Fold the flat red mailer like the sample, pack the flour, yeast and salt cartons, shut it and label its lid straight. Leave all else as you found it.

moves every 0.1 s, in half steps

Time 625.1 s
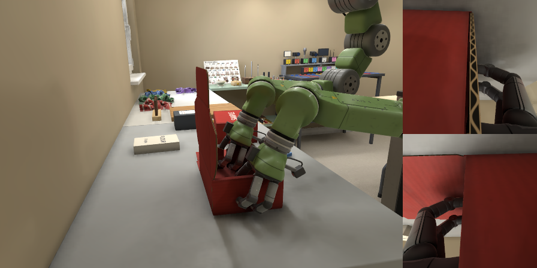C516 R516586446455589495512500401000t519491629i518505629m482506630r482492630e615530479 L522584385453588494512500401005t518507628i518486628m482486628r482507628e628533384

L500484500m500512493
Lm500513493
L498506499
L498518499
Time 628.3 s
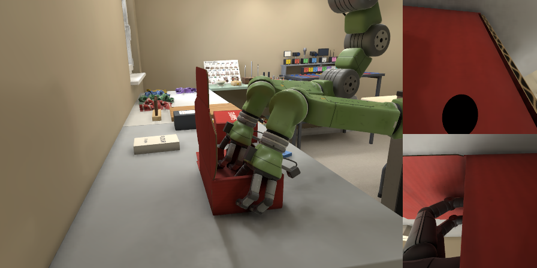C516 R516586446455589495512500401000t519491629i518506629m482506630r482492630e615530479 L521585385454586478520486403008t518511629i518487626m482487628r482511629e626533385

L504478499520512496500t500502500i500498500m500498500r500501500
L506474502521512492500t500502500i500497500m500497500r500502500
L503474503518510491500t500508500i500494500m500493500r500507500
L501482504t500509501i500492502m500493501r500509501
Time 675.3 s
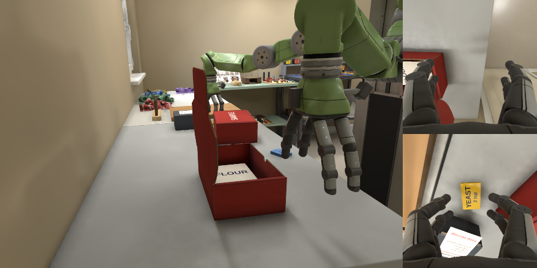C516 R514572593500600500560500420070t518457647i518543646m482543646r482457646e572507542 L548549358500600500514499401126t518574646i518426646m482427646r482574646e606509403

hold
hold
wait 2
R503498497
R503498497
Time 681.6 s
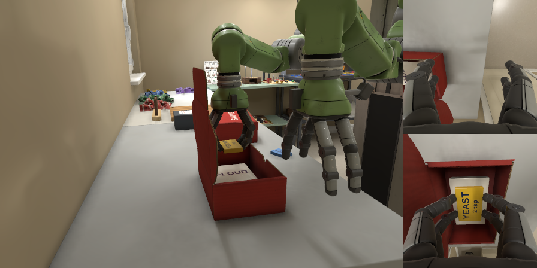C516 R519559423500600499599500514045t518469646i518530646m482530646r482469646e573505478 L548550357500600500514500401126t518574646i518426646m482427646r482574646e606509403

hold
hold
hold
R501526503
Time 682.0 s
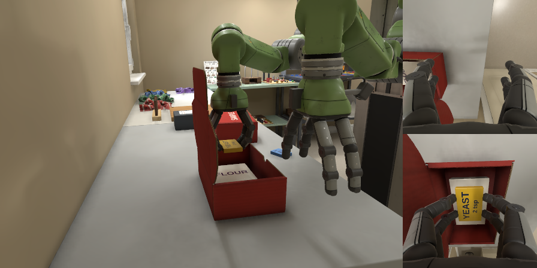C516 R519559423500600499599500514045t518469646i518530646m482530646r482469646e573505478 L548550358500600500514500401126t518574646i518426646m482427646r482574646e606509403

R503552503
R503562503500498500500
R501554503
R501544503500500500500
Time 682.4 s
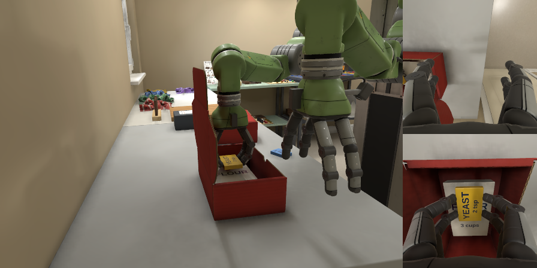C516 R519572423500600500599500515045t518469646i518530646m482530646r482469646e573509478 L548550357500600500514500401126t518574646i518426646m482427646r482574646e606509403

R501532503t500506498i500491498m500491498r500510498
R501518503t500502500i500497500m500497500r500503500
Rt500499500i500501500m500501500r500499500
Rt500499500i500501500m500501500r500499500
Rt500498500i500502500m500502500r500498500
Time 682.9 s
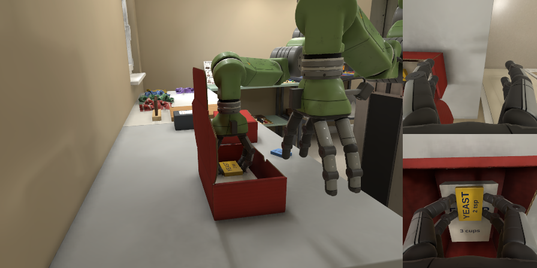C516 R519575423500600500599500514049t518467647i518532647m482532646r482467647e573510478 L548550358500600500514500401126t518574646i518426646m482427646r482574646e606509403

Rt500498500i500502500m500502500r500498500
Rt500495500i500505500m500505500r500494500
Ri500505500m500505500
hold
Rr500498500
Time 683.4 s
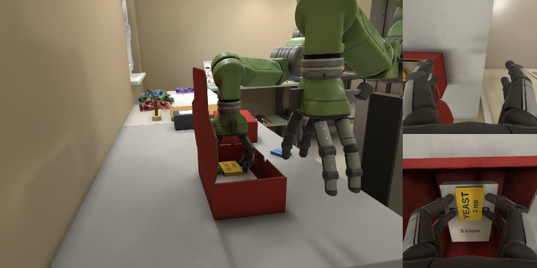C516 R519575423500600500599500514058t518463647i518537647m482537646r482462646e573510478 L548550357500600500514500401126t518574646i518426646m482427646r482574646e606509403

Rt500499500
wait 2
R503468505r500501500 L479498521500508500500t500494500i500506500m500506500r500494500
R503436511500502500500 L455498542500516500500t500488500i500512500m500512500r500489500
R500426527500508500500 L440498563499524502500t500488500i500512500m500512500r500488500
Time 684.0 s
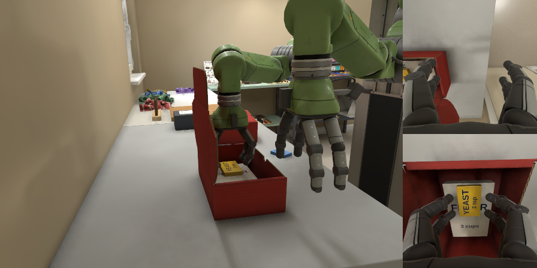C516 R519569424500600499599500514060t518462647i518537646m482537646r482462646e573509479 L544550361501600500509500400120t518568647i518432647m482433647r482568647e605509403

R499436548500516500500 L436500576501528503500t500490500i500511500m500512500r500489500
R500452561500526500500 L442502589502530501500t500494500i500511500m500512500r500489500
R499470569500534500500 L455502597500530500500t500495500i500512500m500512500r500489500
R499488575503538499500 L474504603499532502500t500495500i500511500m500512500r500489500
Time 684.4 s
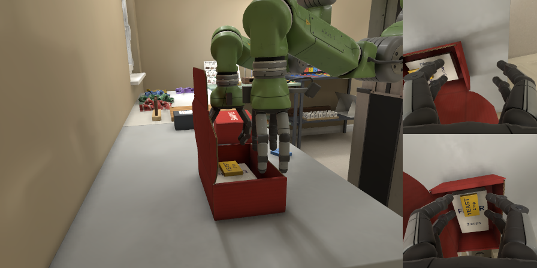C516 R518559435499600499600501497060t518462647i518537646m482537646r482463647e577508486 L532550379501600500488500401095t518557647i518446647m482448647r482554647e601509406

R499496582503540499500 L488506605501532503500t500494500i500512500m500512500r500489500
R500498586501540498500 L502508606502530501500t500492500i500512500m500511500r500488500
R499498588500538500500 L508508607502528501500t500491500i500505500m500505500r500490500
R498498585502538501500 L510510608502528501500t500491500i500505500m500504500r500495500
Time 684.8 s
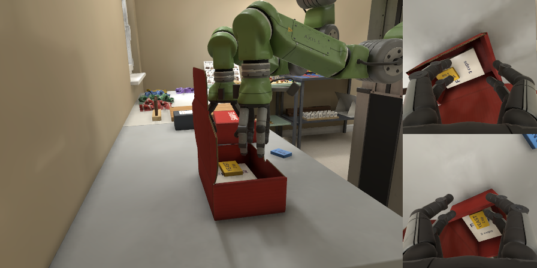C516 R518558453500600499595500468060t518462647i518537646m482537646r482463647e581511495 L531552401500600499466499406074t518549647i518459647m482460647r482541647e605510412

R499498584503538499500 L510510606502528501500t500491500r500497500
R498500585503538499500 L511510604502528501500t500501500i500505500m500505500r500496500
R498500585501538498500 L510510606503528499500t500492499i500517497m500516497r500483497
R499498584502538501500 L510508606503528499500t500497500i500501500m500499500r500500499
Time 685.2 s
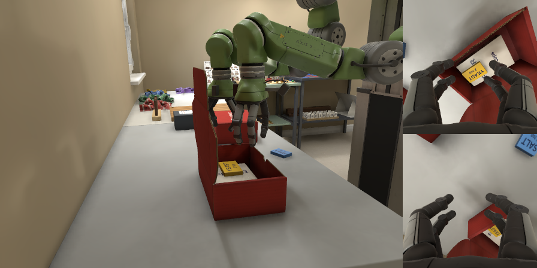C516 R518558470500600499582499443060t518462647i518537646m482537646r482463647e586513502 L533554423500600500447500415062t518543647i518465646m482465646r482535646e607511415

R499498584502538501500 L510508606502528501500t500490499i500509499m500508499r500492499
R499498584502538501500 L510510606502528501500t500500501i500492501m500492501r500509501
R499498584500538500500 L511510604502530501500t500501500r500506501e483510522
R499498584503538499500 L509510604502530501500e479512527
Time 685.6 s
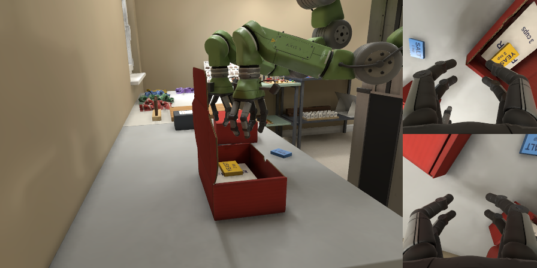C516 R517558488500600499563500423060t518462647i518537646m482537646r482463647e590514507 L535556446500600500431500428056t518537647i518465646m482465646r482535646e606512420

R501500584503538499500 L510516602502530501500i500496500
R499498584502538501500 L508532593503526499500
R499498584502538501500 L509552578503522499500
R499498584502538501500 L506562548502512501500
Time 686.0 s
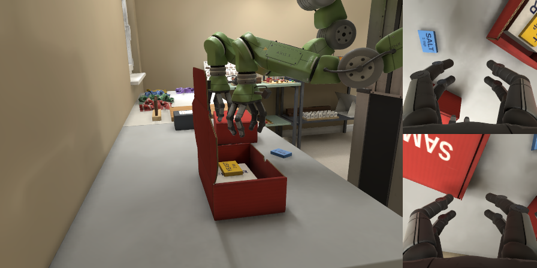C516 R517558506500600500539500408060t518462647i518537646m482537646r482463647e591515511 L537563466501600500418500443061t518539646i518462646m482462646r482538647e601514426

R500498580500536500500 L503562522
R499498569500532500500 L503540505
R499498554503526499500
R500498532503516499500
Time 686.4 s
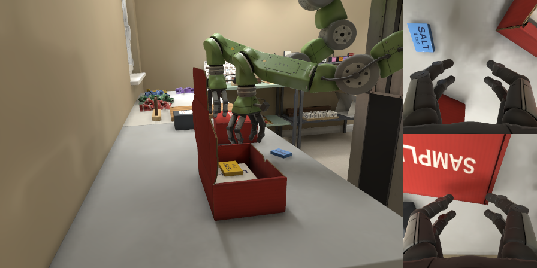C516 R517558521500600499517499401060t518462647i518537646m482537646r482463647e590516513 L537572469500600500417500444061t518539646i518462646m482462646r482538647e601518427

hold
hold
hold
hold
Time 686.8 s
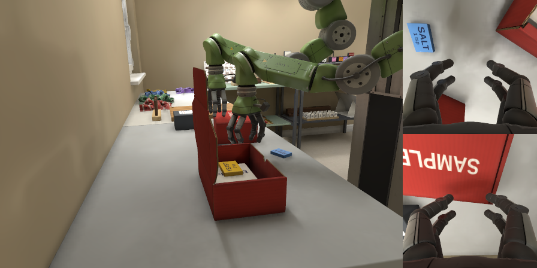C516 R517558523500600500514500401060t518462647i518537646m482537646r482463647e590516514 L537572469500600501417500444061t518539646i518462646m482462646r482538647e602518426

hold
R503498497 L503500497
R504498495
Re511474499
Re509472499 L503498499e500502500
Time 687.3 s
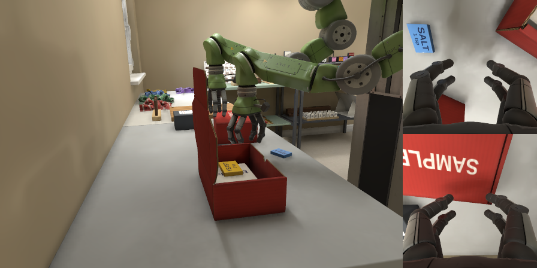C516 R517558522500600500514500401060t518462647i518537646m482537646r482463647e590515513 L537572468500600501417500444061t518539646i518462646m482462646r482538647e602518426

hold
B499500500
B491500500
B476500499
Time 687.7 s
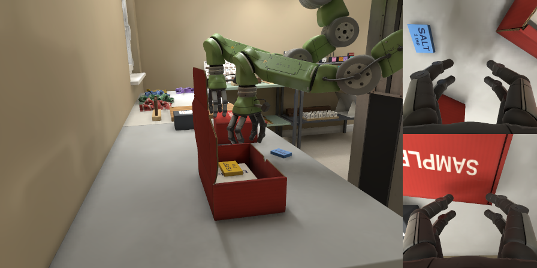C516 R517558522501600500514500401060t518462647i518537646m482537646r482463647e592512514 L538572468500600501417501444061t518539646i518462646m482462646r482538647e603518426

B460501499
B449501499
B445501499
B449501499
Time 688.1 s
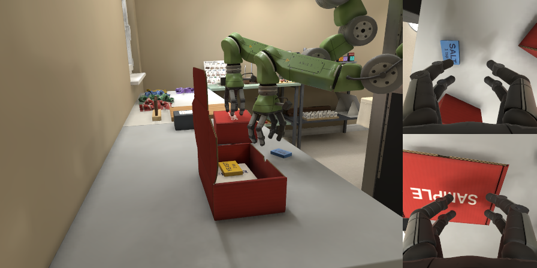C516 R538557525500600500514500401060t518462647i518537646m482537646r482463647e613512516 L558572471500600501417500444061t518539646i518462646m482462646r482538647e623518429

R496502499 B460501499
B477501499
hold
hold
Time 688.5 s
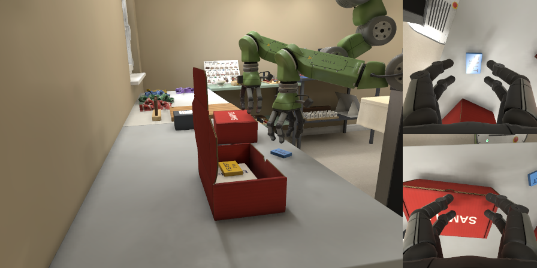C516 R550557527500600500514500401060t518462647i518537646m482537646r482463647e623512518 L570571473499600500417500444061t518539646i518461646m482462646r482538647e633518430

hold
hold
hold
hold
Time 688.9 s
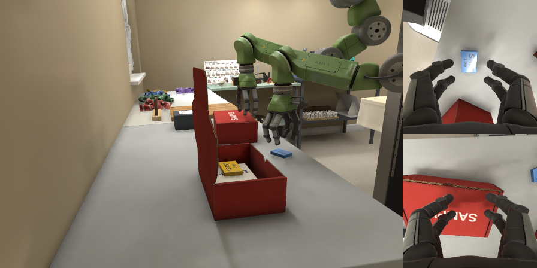C516 R547558526501600500514500401060t518462647i518537646m482537646r482463647e623512517 L568572473500600501417501444061t518539646i518462646m482462646r482538647e633518430

hold
hold
hold
hold
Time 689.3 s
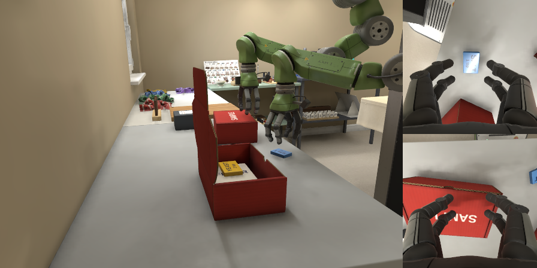C516 R548558527500600500514500401060t518462647i518537646m482537646r482463647e623512517 L569572473500600501417500444061t518539646i518461646m482462646r482538647e633518430

L498518499500498500500
L498536499
L498546499
L498542499t500497500i500503500m500503500r500497500
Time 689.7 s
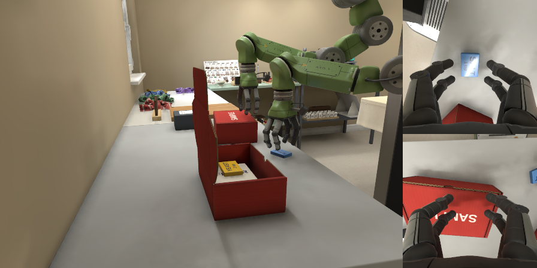C516 R548558527500600500514500401060t518462647i518537646m482537646r482463647e623512517 L568578473500600500417501444061t518539646i518462646m482462646r482538647e632520430

L501536498t500492500i500508500m500508500r500492500
L503528499t500488500i500512500m500512500r500488500
L503516499t500488500i500512500m500512500r500488500
Lt500496500i500504500m500504500r500496500
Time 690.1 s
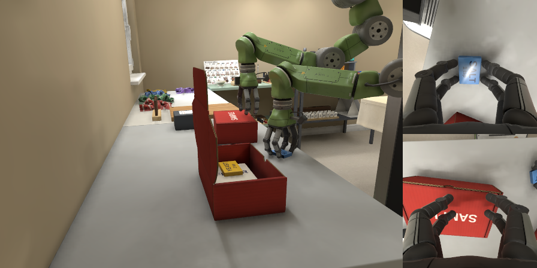C516 R548558527500600500514500401060t518462647i518537646m482537646r482463647e623512517 L567585473500600500417500444040t518528647i518471647m482472646r482529647e632522430

Lt500496499i500506499m500506499r500494499
Lt500493498i500511497m500510497r500489497
Lt500491497i500514496m500513496r500486496
hold
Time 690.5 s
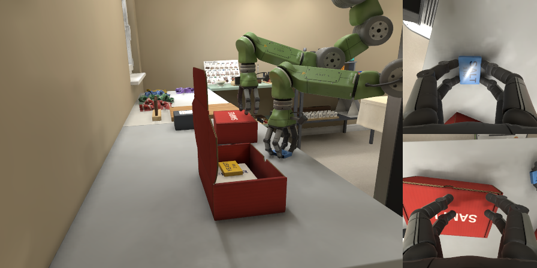C516 R548558527500600500514500401060t518462647i518537646m482537646r482463647e623512517 L568585473500600501417500444037t518526646i518473646m482474646r482527646e632522430

L502500501500498500500i500512497m500512497
hold
hold
hold
L501470498
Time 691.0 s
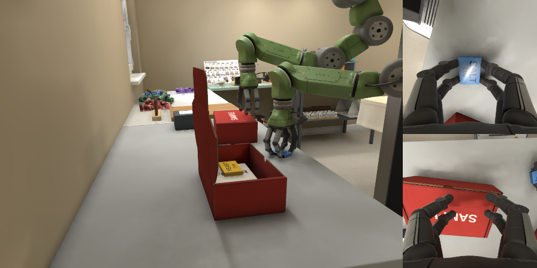C516 R548558527500600500514500401060t518462647i518537646m482537646r482463647e623512517 L568585473500600500418500443037t518526646i518473646m482474646r482527646e632522430

L501438498
L499412496
L497404489
L485410474498492499500
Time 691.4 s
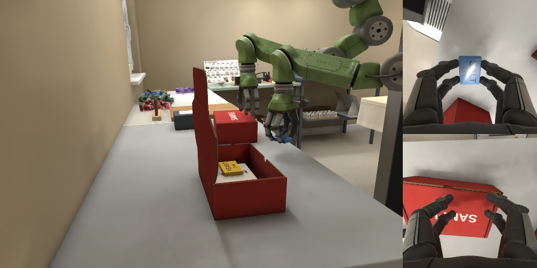C516 R548558527500600500514500401060t518462647i518537646m482537646r482463647e623512517 L567569472500600501418500443037t518526646i518473646m482474646r482527646e632517430

L474430456498482499500
L464458440500472500500
L460478428500466500500
L454492420500464500500
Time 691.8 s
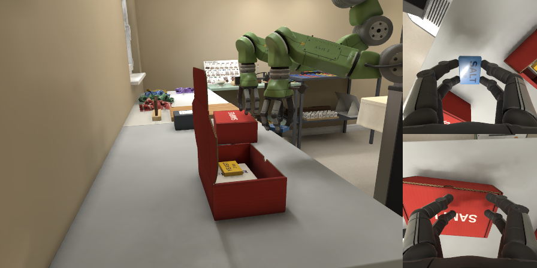C516 R548558527500600500514500401060t518462647i518537646m482537646r482463647e623512517 L560559461500600501430500429037t518526646i518473646m482474646r482527646e629512428

L451498415498464499500
L449500415498464499500
L449498415500464500500
L451500417499464502500
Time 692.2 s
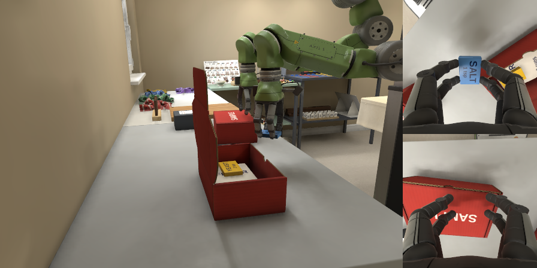C516 R548558527500600500514500401060t518462647i518537646m482537646r482463647e623512517 L549559443501600501450501413037t518526646i518473646m482474646r482527646e622510425

L451500417499462502500
L451500415497462501500
L449498415497464501500
L451500415499464502500
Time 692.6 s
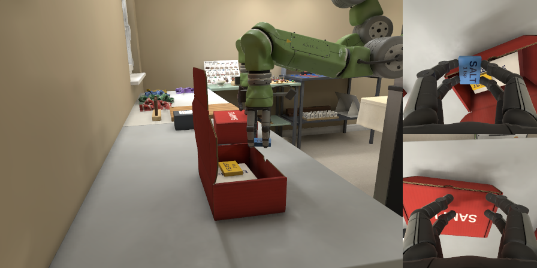C516 R548558526500600500514500401060t518462647i518537646m482537646r482463647e623512517 L538559425501600500476500403037t518526646i518473646m482474646r482527646e613508420

Re498498499 L451498417499464502500e452492472
L451498417499464502500
L452498420499464502500
L458498428497468501500
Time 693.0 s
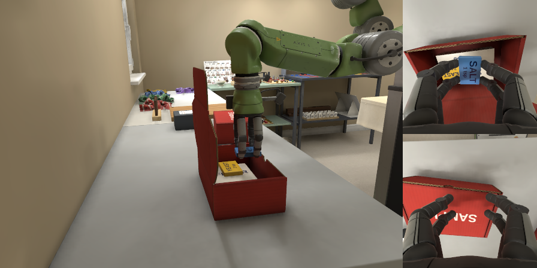C516 R548558526500600500514500401060t518462647i518537646m482537646r482463647e623512517 L527559408501600501502501400037t518526646i518473646m482474646r482527646e603505414

L468500444497476501500
L483498467499486502500
hold
hold
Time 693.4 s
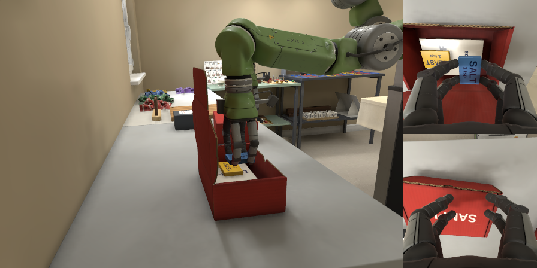C516 R548558526500600500514500401060t518462647i518537646m482537646r482463647e623512517 L522559400500600501514501401037t518526646i518473646m482474646r482527646e598502410

hold
hold
L500500500
L501514498
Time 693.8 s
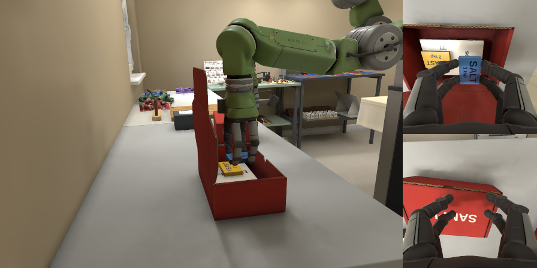C516 R548558526500600500514500401060t518462647i518537646m482537646r482463647e623512517 L522559400500600500514500401037t518526646i518473646m482474646r482527646e598502411

L503540499
L505556497
L503558499499498502500
L503548499
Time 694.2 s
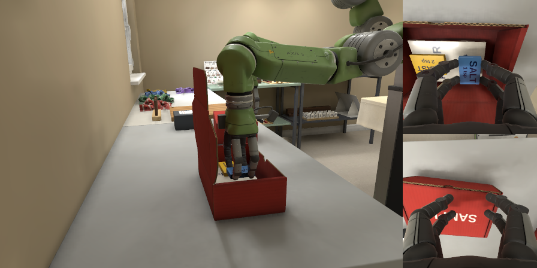C516 R548558526500600500514500401060t518462647i518537646m482537646r482463647e623512517 L522569400500600500514500401037t518526646i518473646m482474646r482527646e599506410

L502538501
L502524501t500496499i500506499m500506499r500494499
Lt500499500i500501500m500501500r500499500
Lt500501500i500499500m500499500r500501500
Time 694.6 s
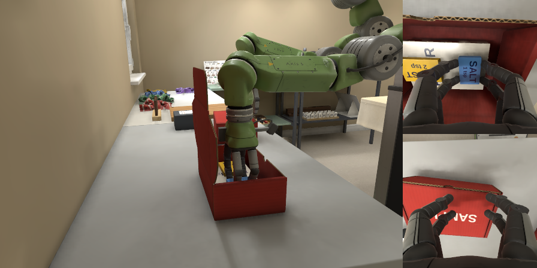C516 R548558526500600500514500401060t518462647i518537646m482537646r482463647e623512517 L522575400500600500515500401038t518527646i518473646m482473646r482527646e599508411

Lt500502500i500498500m500498500r500502500
L502500501t500502500i500498500m500498500r500502500
Lt500503500i500498500m500498500r500503500
Lt500504500i500495500m500496500r500504500
Lt500504500i500494500m500496500r500504500
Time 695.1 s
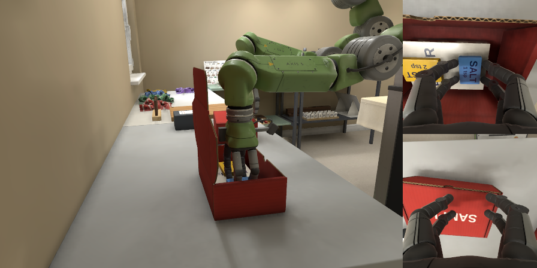C516 R548558526500600500514500401060t518462647i518537646m482537646r482463647e623512517 L522575400500600500515500401044t518531646i518470646m482470646r482531646e599508411

Li500494500
Li500495500
hold
Lm500499500r500501500
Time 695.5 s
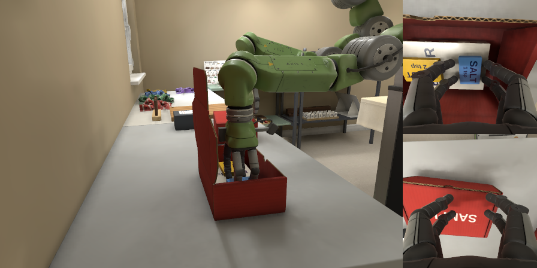C516 R548558526500600500514500401060t518462647i518537646m482537646r482463647e623512517 L522575400499600500515500401053t518533646i518464646m482467646r482533646e599508411

Li500500501
Li500501500m500498500r500501500
Li500502500
R497496497500494500500t500506500i500494500m500495500r500506500 L504482499i500502500m500499500
R490490493500484500500t500511500i500489500m500489500r500511500 L504450499
R481482486500474500500t500512500i500488500m500488500r500512500 L508426501500504500500t500496500i500505500m500505500r500495500
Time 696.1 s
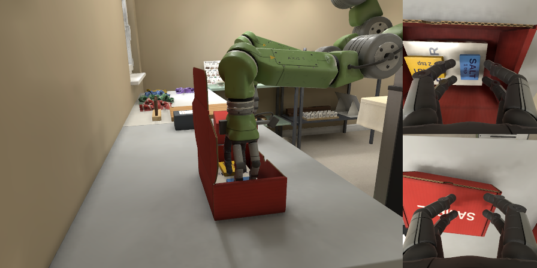C516 R547556525501600500521500402046t518469647i518531647m482531647r482469647e622511517 L522569400499600500514500401051t518533646i518466646m482466646r482534646e599507411

R474478481500468500500t500502500i500497500m500497500r500503500 L516418501500508500500i500510500m500510500r500494500
R471476480500464500500t500505498i500492498m500492498r500508498 L518430502501518498500t500496500i500506500r500495500
R471476480500462500500t500503500i500497500m500496500r500503500 L516450501501530498500t500496500i500505500m500504500r500495500
R471476480498462499500i500495499m500496499r500505499 L514468502501536498500t500496500i500504500m500503500r500495500
